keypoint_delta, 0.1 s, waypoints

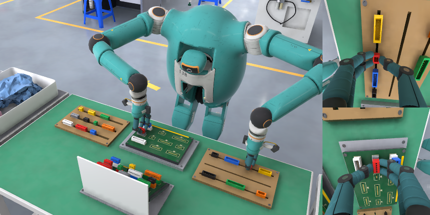R -71 819 982, 3 100 6, 45 -6 89, 9, tips 0 -13 144, 12 13 145, -12 13 146. L 352 848 811, 2 100 4, -45 5 -89, 9, tips 0 13 145, 12 -13 147, -12 -13 147. Base. Camera 880, 1 58 81, 100 -2 0

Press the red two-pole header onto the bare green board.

R499510500506499511498499494t500513495i500489497m500488496 L499500499505499508497500491t500484493i500513495m500513495 B499500500
